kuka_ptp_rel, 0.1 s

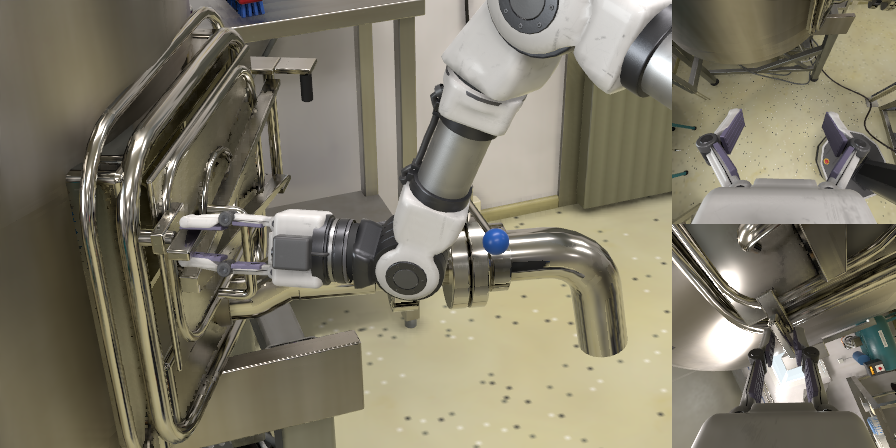R joints 116 18 95 -35 70 120, 754 -303 1120, 96 29 0, -12 41 -90, 24. L joints 158 37 123 55 -14 55, 545 269 1192, 54 -55 -64, -75 -66 -5, 96. Torso joints 767. Camera 161 429 1687, 44 -74 -51, -88 -48 -5

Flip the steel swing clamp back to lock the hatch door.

R: PTP_REL {A1 0.03, A2 0.05, A3 0.00, A4 -0.10, A5 -0.06, A6 -0.27}
R: GRIP(42.3)
L: PTP_REL {A1 -0.01, A2 -0.02, A3 0.00, A4 0.05, A5 -0.02, A6 -0.04}
